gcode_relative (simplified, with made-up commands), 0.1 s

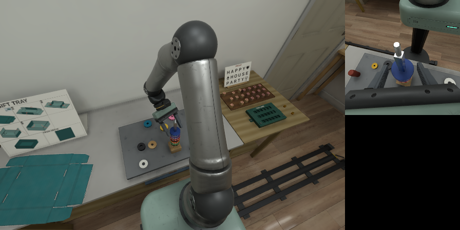R 360 -9 214, -65 -24 -72, -35 94 0, 65. Base. Head -19 52. Camera 3 125 818, 58 -20 -79, -33 -94 0

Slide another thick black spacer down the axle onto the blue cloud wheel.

G91 G1 X11.8 Y9.6 Z-3.7 A0.0 B0.0 C0.2 S65.0
